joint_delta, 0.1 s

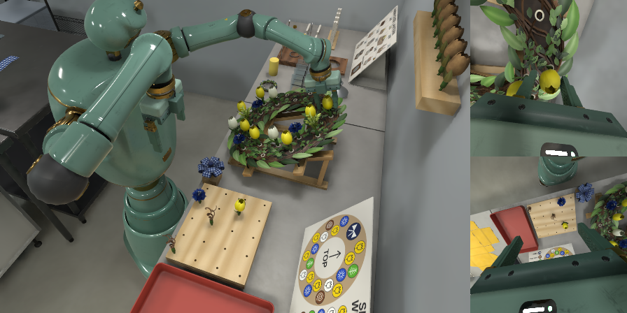R joints 131 43 -80 117 -99 135 -147, 307 -165 432, 0 0 -100, 0 100 0, 110. L joints 109 36 -103 66 116 -86 -34, 656 294 258, 34 2 -94, 94 1 35, 47. Torso joints 369. Base. Camera 661 -641 971, -24 62 -75, 94 34 -1

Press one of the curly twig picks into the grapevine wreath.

R489518497517497493504500 L508504501507505491506500
